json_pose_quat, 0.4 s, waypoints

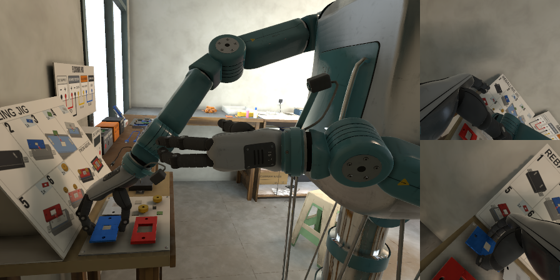R 568 9 20, 2 0 -100, 98 18 2, 46, tips 15 17 124, 21 77 125, 4 77 125. L 382 103 257, 60 -80 -1, -78 -59 21, 96, tips 15 12 123, 21 -106 124, 4 -106 125. Camera 375 491 347, -4 -97 -25, -100 3 6
{"right": {"position": [0.568, 0.009, 0.020], "rotation": [0.007, 0.641, 0.768, 0.007], "gripper": 0.046, "thumb": [0.015, 0.017, 0.124], "index": [0.021, 0.077, 0.125], "middle": [0.004, 0.077, 0.125]}, "left": {"position": [0.382, 0.103, 0.257], "rotation": [0.379, 0.666, -0.250, 0.593], "gripper": 0.096, "thumb": [0.015, 0.012, 0.123], "index": [0.021, -0.106, 0.124], "middle": [0.004, -0.106, 0.125]}}

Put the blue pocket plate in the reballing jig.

{"right": {"position": [0.566, -0.024, 0.049], "rotation": [0.006, 0.645, 0.764, 0.007], "gripper": 0.031, "thumb": [0.016, 0.027, 0.123], "index": [0.021, 0.070, 0.124], "middle": [0.004, 0.073, 0.124]}}
